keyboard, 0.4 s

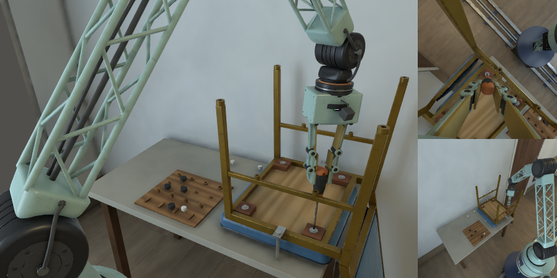R 280 520 799, -6 100 -5, -100 -6 -6, 32. Base. Camera 803, -2 44 90, 100 6 0

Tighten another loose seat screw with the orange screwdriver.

> d4 k1 e25 l2 x32
